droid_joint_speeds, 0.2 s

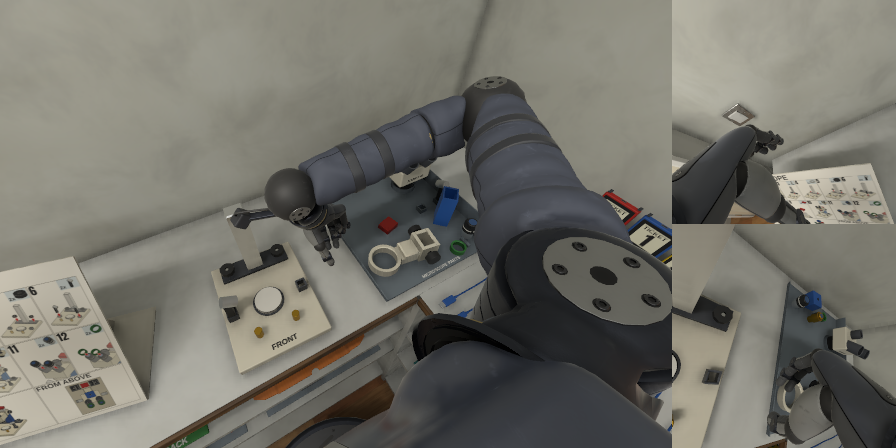R joints 82 54 -101 126 63 -103 107, 385 -269 131, -41 -7 -91, 70 -66 -26, 34, tips 15 22 124, 23 71 125, 6 71 125, -10 40 66, -22 39 59. L joints 103 47 -70 104 75 -96 54, 550 200 444, 0 0 -100, -100 0 0, 96, tips 15 12 123, 21 -106 124, 4 -106 125, -13 -107 122, -28 -104 102. Torso joints 737. Base. Head -40 50. Camera 109 -50 644, 49 -41 -77, -64 -76 0

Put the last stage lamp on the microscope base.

[-0.04, 0.69, 0.05, 0.12, -0.15, 0.04, 0.16, 0.64, 0.000, 0.000, 0.000, 0.000, 0.000, 0.000, 0.000, 0.000, 0.000, 0.000, 0.000, 0.000, 0.000, 0.000, 0.000, 0.00, -0.01, 0.00, 0.00, 0.00, -0.01, 0.01, 0.00, 0.000, 0.000, 0.000, 0.000, 0.000, 0.000, 0.000, 0.000, 0.000, 0.000, 0.000, 0.000, 0.000, 0.000, 0.000, 0.000, 0.000, 0.000, 0.00, 0.00, 0.00]
